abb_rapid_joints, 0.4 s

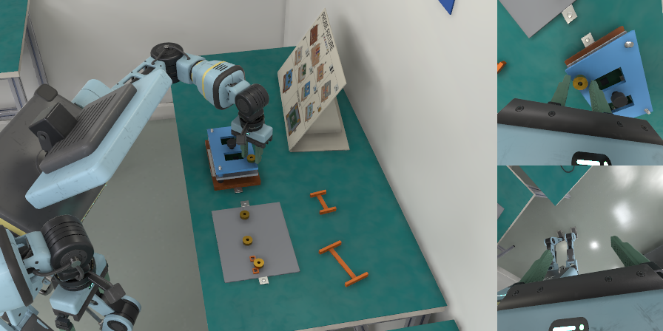R joints 28 131 36 122 141 -90 47, 328 -281 347, 0 0 -100, 0 -100 0, 110. L joints 81 86 -50 113 88 -93 -80, 410 474 89, 0 0 -100, -96 28 0, 36. Torso joints 368. Base. Camera 785 -789 1337, -21 68 -70, 96 29 0
T_ROB_R: MoveAbsJ [27.9,131.2,36.1,121.8,141.0,-90.4,46.6], vmax, fine, tool0;
T_ROB_R: g_MoveTo 110.0;
T_ROB_L: MoveAbsJ [81.4,85.7,-49.8,112.8,88.0,-92.7,-80.0], vmax, fine, tool0;
T_ROB_L: g_MoveTo 36.0;
Set_torso [367.5];
Set_base [0.0,0.0,0.0];

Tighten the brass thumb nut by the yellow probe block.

T_ROB_L: MoveAbsJ [79.7,85.4,-47.9,112.7,87.9,-93.1,-28.9], vmax, fine, tool0;
Set_base [0.0,0.1,0.0];
